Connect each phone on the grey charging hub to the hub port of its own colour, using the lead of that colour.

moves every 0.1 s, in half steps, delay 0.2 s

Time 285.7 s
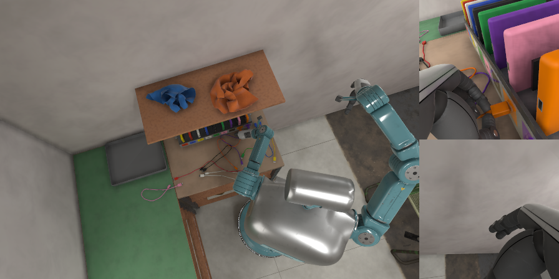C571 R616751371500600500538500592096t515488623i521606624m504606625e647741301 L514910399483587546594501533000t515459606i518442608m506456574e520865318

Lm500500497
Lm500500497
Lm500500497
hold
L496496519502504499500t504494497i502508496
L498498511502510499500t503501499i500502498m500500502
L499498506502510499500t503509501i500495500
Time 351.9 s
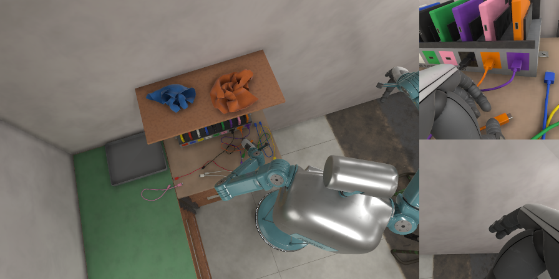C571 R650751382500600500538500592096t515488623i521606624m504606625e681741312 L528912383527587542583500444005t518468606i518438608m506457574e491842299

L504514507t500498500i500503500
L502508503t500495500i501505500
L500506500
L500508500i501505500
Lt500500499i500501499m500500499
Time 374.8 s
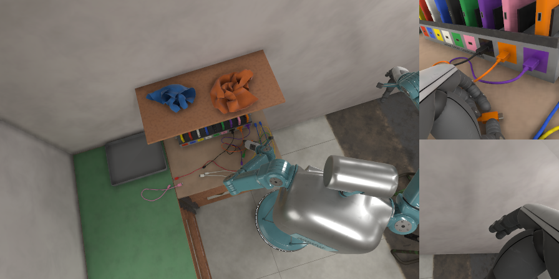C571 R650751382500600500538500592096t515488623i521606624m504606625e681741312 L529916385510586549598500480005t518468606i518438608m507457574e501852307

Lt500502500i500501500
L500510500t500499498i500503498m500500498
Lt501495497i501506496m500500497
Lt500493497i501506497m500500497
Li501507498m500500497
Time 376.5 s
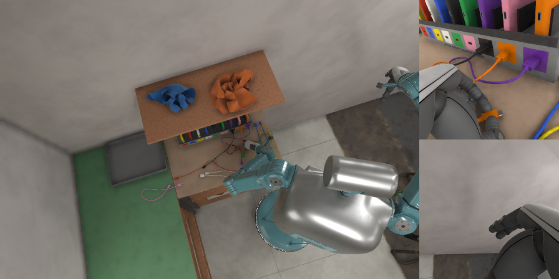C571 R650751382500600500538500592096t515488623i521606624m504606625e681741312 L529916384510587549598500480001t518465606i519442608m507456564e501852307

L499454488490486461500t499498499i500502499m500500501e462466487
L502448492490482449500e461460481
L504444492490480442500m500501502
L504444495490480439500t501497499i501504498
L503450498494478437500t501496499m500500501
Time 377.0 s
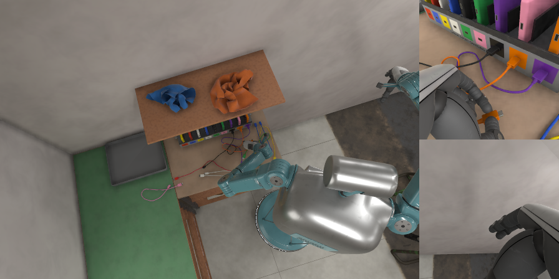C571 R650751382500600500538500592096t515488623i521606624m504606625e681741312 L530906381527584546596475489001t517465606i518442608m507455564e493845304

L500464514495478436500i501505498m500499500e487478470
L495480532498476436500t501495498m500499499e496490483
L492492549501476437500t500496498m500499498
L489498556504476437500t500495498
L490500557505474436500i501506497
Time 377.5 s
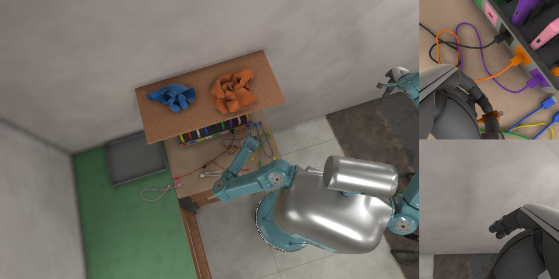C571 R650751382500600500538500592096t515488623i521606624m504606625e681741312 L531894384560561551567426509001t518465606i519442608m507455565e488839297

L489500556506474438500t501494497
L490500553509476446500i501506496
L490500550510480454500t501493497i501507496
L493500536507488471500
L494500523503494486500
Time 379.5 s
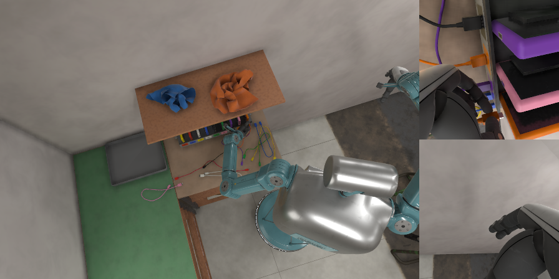C571 R650751382500600500538500592096t515488623i521606624m504606625e681741312 L526892407563509577500401511001t518465606i519442608m507455566e497849301

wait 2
L498500501
hold
L498498504
hold
L499500506
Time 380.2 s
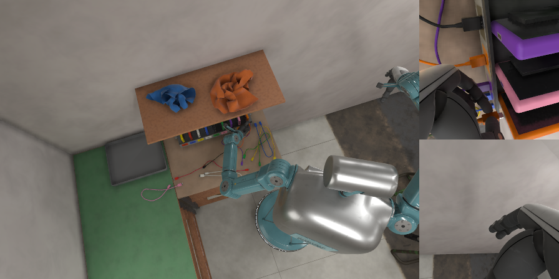C571 R650751382500600500538500592096t515488623i521606624m504606625e681741312 L526892407563509577500401511001t518465606i519442608m507455566e497849301

L499500506
hold
Lt501496498i500504498
Lm500500499
Lt502495498i501505498m500500498
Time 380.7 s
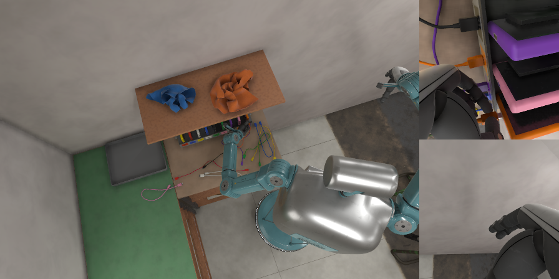C571 R650751382500600500538500592096t515488623i521606624m504606625e681741312 L526892408563509577500401511001t517465606i519442608m507455566e497849302

Lt502494497i501506497
Lt502489495i502510495
L501500504t503484491i503515491
L499500506t503482490i504516490
L498498508
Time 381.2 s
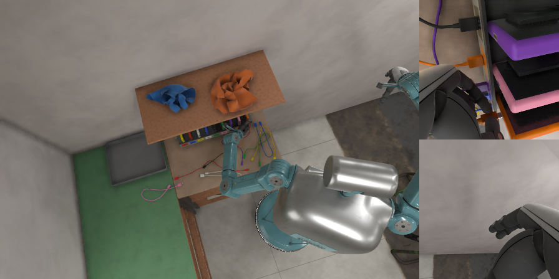C571 R650751382500600500538500592096t515488623i521606624m504606625e681741312 L526892408563509577500401511001t517465606i518442608m507455564e497849302

L497498509m500500499
Li504517489
L498498508
hold
hold
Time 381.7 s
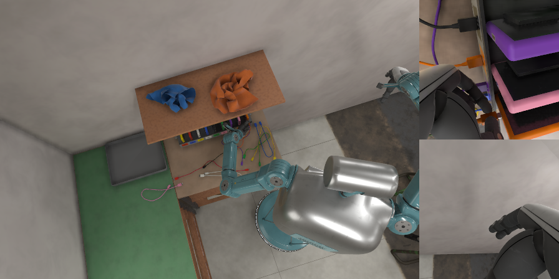C571 R650751381500600500538500592096t515488623i521606624m504606625e681741312 L526892408563509577500401512001t517465606i518442608m507455563e497849302

L498498508497500492500
L498496511495500489500
L498498511503500505500
L499500510512500518500
L500500507509500511500
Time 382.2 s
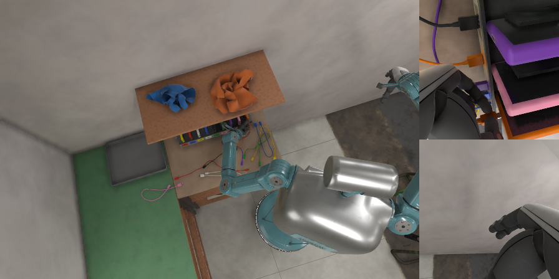C571 R650751382500600500538500592096t515488623i521606624m504606625e681741312 L526891408563508577496401514001t517465606i518442608m507455563e497849303

L498498508499500496500
L498498508496500493500
hold
hold
L498500508508500497500
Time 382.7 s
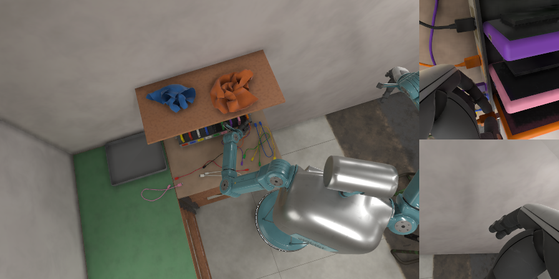C571 R650751382500600500538500592096t515488623i521606624m504606625e681741312 L526892409563509577500401511001t516465606i518442608m507455563e497849303

L498502508511498495500
L498498508496498501500
L498494508480500506500
L498496508489500505500
L498500508504500499500
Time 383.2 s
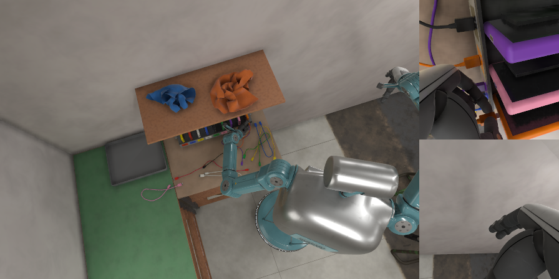C571 R650751381500600500538500592096t515488623i521606624m504606625e681741312 L526892409563509577500401512001t516465606i518442608m507455563e498849302

L500500507509500496500
hold
hold
hold
L499500506t504486493i503513493
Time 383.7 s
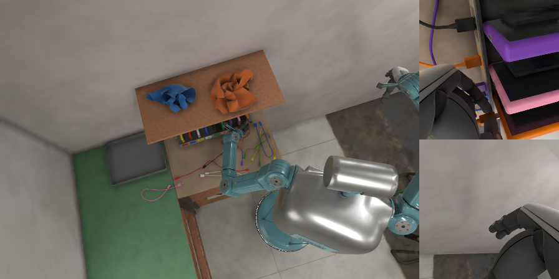C571 R650751382500600500538500592096t515488623i521606624m504606625e681741312 L526892409563509577500401511001t516465606i518442608m507455563e497849303

L501500504t502495498i501505498
L499500503t500501500i500499500
L501500502t500502500
L506500494503502501500t500503500i500498500
L510502486506506501500i500498500
L511502481507508500500t500502500i500498500
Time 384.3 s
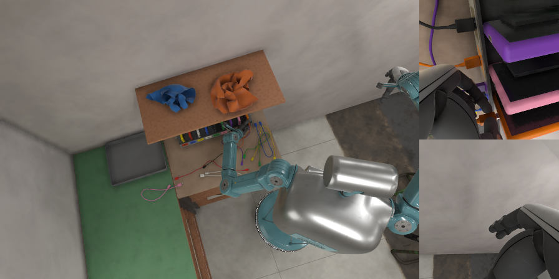C571 R650751382500600500538500592096t515488623i521606624m504606625e681741312 L525892409563508577500401511002t516465606i518441608m507455563e497849303

L508500480509508499500t500501500i499498500m500500502
L508500480507506500500t501500501m500501506
L509502482506506498500t502498501i500503500m500501511
Lt502495500i501506499
Li501506500
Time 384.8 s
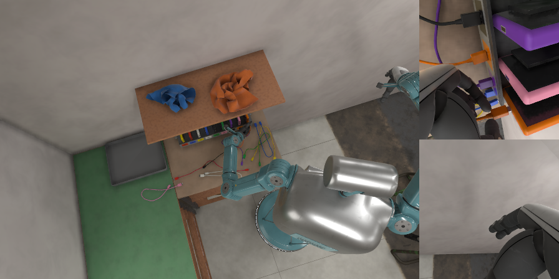C571 R650751382500600500538500592096t515488623i521606624m504606625e681741312 L528892404567504574500400505005t516468606i518438608m507456565e498849298

L499500503i501505500
Li501505500
L499500503t500499500i500501499
L499500503t500498500
Lt500500499i500503498
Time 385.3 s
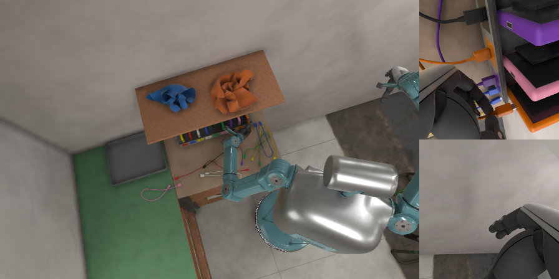C571 R650751382500600500538500592096t515488623i521606624m504606625e681741312 L529892403568502573500400503000t518463606i519446609m507457574e499850298

Lt500496497i501508496m500500498
Lt501495497i502509496m500500497
Lt500496498i501506497m500500497
Li501506498m500500497
Lm500500497
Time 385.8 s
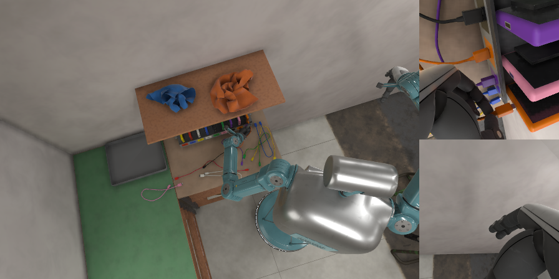C571 R650751382500600500538500592096t515488623i521606624m504606625e681741312 L529892404568502573500400503000t518462605i519447607m507457572e499850298

L499500503t500494497i501507496m500500497
L498500508t501493497i502508496m500500497
L498498511t501492496m500500497
L497498514t501491496i501509495m500500497
L493494519500500500500t501490495i498509494m500500497
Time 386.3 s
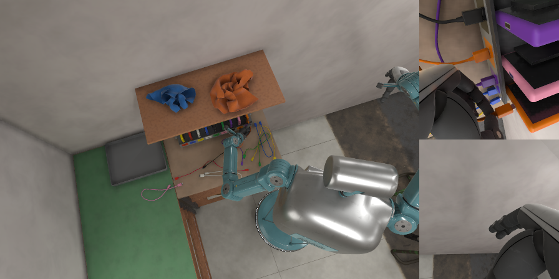C571 R650751382500600500538500592096t515488623i521606624m504606625e681741312 L529892404569502573499400504000t517463606i519448608m507457568e499850298

L490492521498500501500t501489495i498510494
L490490521t502489494i499511493m500499498
L492490524499498498500
L493490526499498498500m500499499
L492488527499500498500
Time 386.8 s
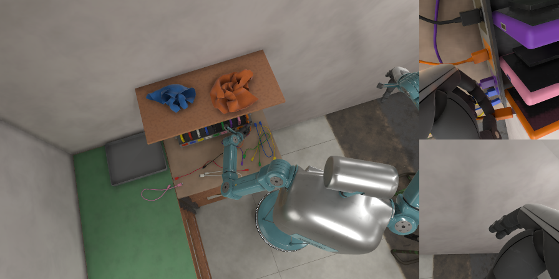C571 R650751381500600500538500592096t515488623i521606624m504606625e681741312 L528892404569504572500400506000t515461605i520448607m507456564e498849300

L491488526500500500500
L491488526
hold
hold
L490488524
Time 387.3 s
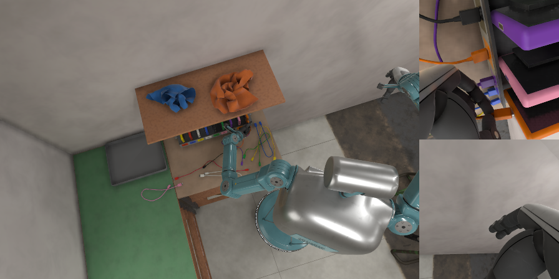C571 R650751381500600500538500592096t515488623i521606624m504606625e681741312 L529892405569505572498400510000t515461605i520448607m507455563e498849302

L490486524
L490486524
L488484525
L487484528
L487484531
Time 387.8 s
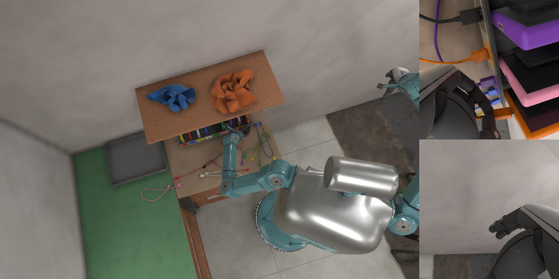C571 R650751381500600500538500592096t515488623i521606624m504606625e681741312 L529892405569506572498400510000t515461605i520448607m507455563e497849302

L488484532
L487484535
hold
hold
L490488531507498503500
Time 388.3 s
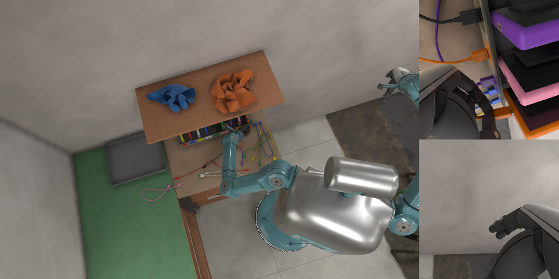C571 R651751381500600500538500592096t515488623i521606624m504606625e681741312 L528892405569506572498401510000t515460605i519447607m507455563e497849302

L491490526509498503500
L493494522
L494496516508500502500
L496496512508500502500
L497498509508500502500
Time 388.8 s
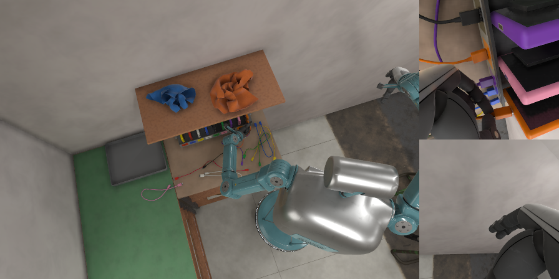C571 R650751381500600500538500592096t515488623i521606624m504606625e681741312 L528892405569504573499400507000t515461605i519447607m507455563e498849301

L498498508
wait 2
L497496507
L499496506
L499496503
L500498500
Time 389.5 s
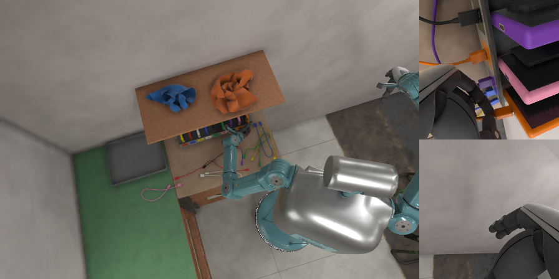C571 R650751382500600500538500592096t515488623i521606624m504606625e681741312 L528892405569503573500400504000t515461605i520448607m507455563e499850299

hold
hold
L499496506
L498494508
L496494512
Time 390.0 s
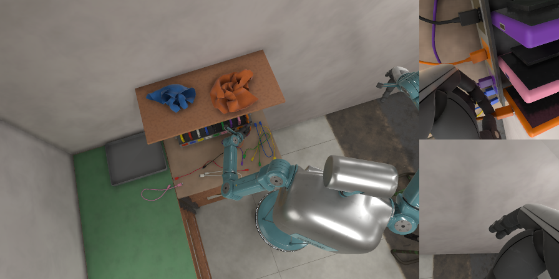C571 R650751382500600500538500592096t515488623i521606624m504606625e681741312 L528892405569502573500400504000t516461605i520448607m507455563e499850299

L496492515
L495490518
L495488518
L495488521
L493488522
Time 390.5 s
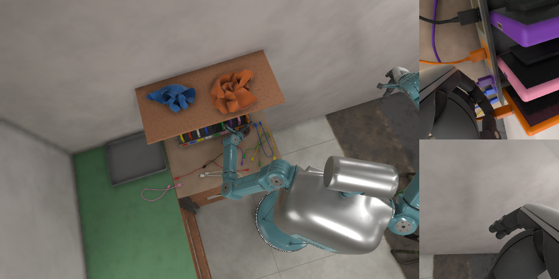C571 R650751381500600500538500592096t515488623i521606624m504606625e681741312 L528891405569503573499400504000t515461605i520448607m507455563e498850300

L493490522
hold
hold
L495494518
L496496512
L497498507
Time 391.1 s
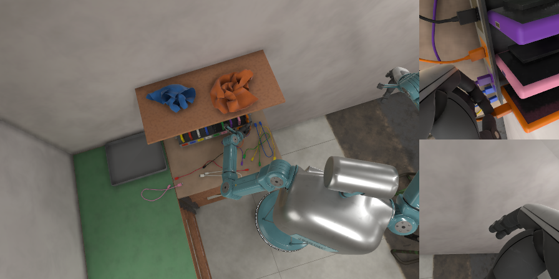C571 R650751381500600500538500592096t515488623i521606624m504606625e681741312 L528890405569503573499400505000t516461605i520448607m507455563e498849300

L499500503
L501502502
L501504502
L501506502t503494497i501506496m500500502
L500506500t502501500i499496499m500502507
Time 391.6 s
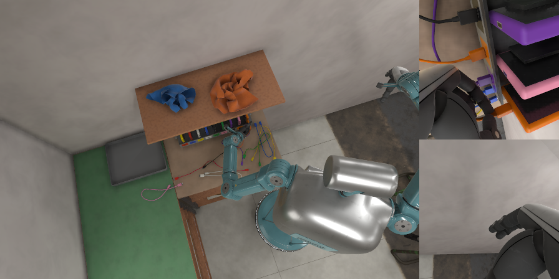C571 R650751382500600500538500592096t515488623i521606624m504606625e681741312 L528891405568502573500400504000t516461605i520449607m507455563e498850299

Lt501507502i498490500m499501507
Lt501508503i498489500m499500506
Lt500507502i498491501m500500503
L500500500t500503500i499497501m500500502
Lt500500499m500500502
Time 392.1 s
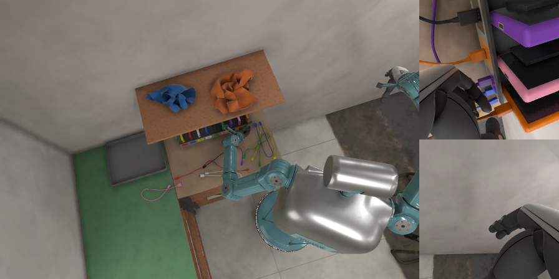C571 R650751382500600500538500592096t515488623i521606624m504606625e681741312 L528891405569502573500400503007t517469608i518437607m506456571e499850299

Li500501500m500500502
Lm500500502
L501500497m500500502
hold
L498500494e494494494
L492500488m500499501
L486500478499500503500
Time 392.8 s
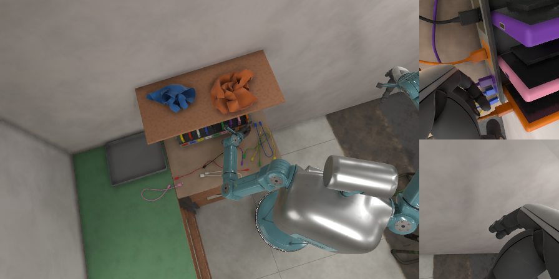C571 R650751382500600500538500592096t515488623i521606624m504606625e681741312 L528891404569502573500400503007t517469607i518437608m506457574e499850299

L483498471500502507500m500499501
L484494472496506519500
L492490477490508538500
L499488484487512552500
L504486488487514559500
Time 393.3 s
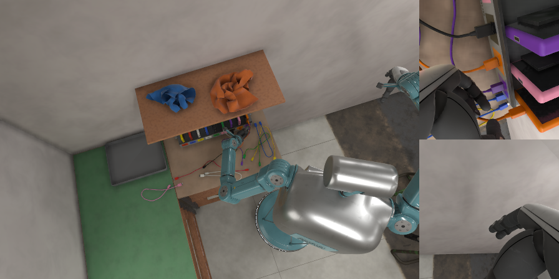C571 R650751382500600500538500592096t515488623i521606624m504606625e681741312 L525891398570511571510401505007t517469607i518437608m506456575e496846294

L504486488487514564500
L504486488489514565500
L502486489491514566500
L503484491493514565500e507514543
L503484491495512564500e526536538
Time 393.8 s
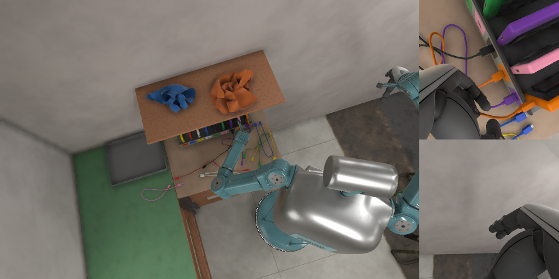C571 R650751382500600500538500592096t515488623i521606624m504606625e681741312 L525889394559556559562422511007t517469607i518437608m506456575e487837301

L505486489496512565500e522528548
L504486488496512565500
L502486489499512566500
L501488490499510559500
L500490493500508546500
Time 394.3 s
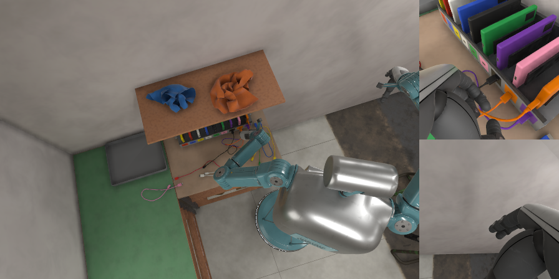C571 R650751382500600500538500592096t515488623i521606624m504606625e681741312 L525886391523583551596471505007t517469607i518437608m506456575e490841313

L501494494500506529500
hold
L500500500499500503500
hold
hold
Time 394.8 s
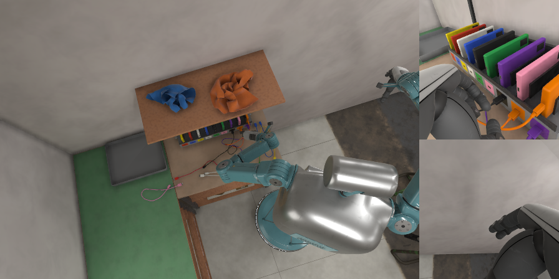C571 R650751382500600500538500592096t515488623i521606624m504606625e681741312 L524885389500586550600500499007t517469607i518437608m506456575e492843322

B499501500
B494507500
B486517500
B476529500
B469538500
B465543500
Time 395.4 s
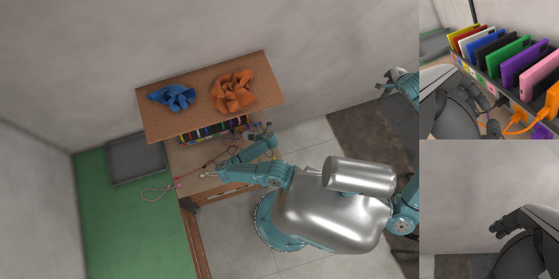C571 R648752381500600500538501592096t515488623i521606624m504606625e677741310 L521884389500587550600500499007t517469607i518437608m506456575e489843321

B465543500
B468538499
B475530499
B484519500
hold
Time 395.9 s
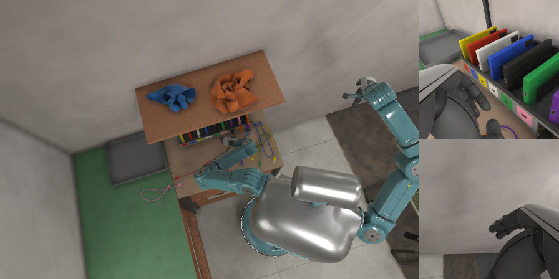C571 R617751372500600500539500592096t515488623i521606624m504606625e647741301 L491885380501586550600500499007t517469607i518437608m506456575e458843311

hold
hold
hold
hold
hold
